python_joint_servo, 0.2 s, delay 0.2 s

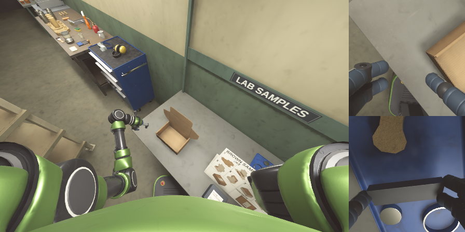R joints 81 21 52 28 -39 136, 199 -755 57, 0 1 -100, -59 81 1, 81, tips 0 -51 145, 12 50 147, -12 43 147. L joints 17 1 103 48 -103 87, 491 243 221, 15 -8 -99, 7 -99 9, 44, tips 0 31 146, 12 -30 146, -12 -30 147. Torso joints 817. Base. Head 0 58. Camera 101 -3 1008, 53 0 -85, 0 -100 0
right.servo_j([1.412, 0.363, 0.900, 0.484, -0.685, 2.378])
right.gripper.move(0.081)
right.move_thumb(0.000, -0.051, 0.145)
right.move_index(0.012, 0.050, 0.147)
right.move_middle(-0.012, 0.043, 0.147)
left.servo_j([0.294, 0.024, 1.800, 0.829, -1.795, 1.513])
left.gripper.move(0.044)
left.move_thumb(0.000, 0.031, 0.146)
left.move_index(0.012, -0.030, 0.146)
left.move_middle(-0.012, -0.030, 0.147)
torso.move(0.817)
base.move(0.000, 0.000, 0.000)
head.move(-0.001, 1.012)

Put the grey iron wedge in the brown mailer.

right.servo_j([1.408, 0.305, 1.215, 0.513, -1.019, 2.268])
right.gripper.move(0.066)
right.move_thumb(0.000, -0.035, 0.145)
right.move_index(0.012, 0.033, 0.146)
right.move_middle(-0.012, 0.036, 0.147)
left.servo_j([0.296, 0.024, 1.799, 0.830, -1.795, 1.512])
left.move_index(0.012, -0.029, 0.147)
left.move_middle(-0.012, -0.030, 0.146)
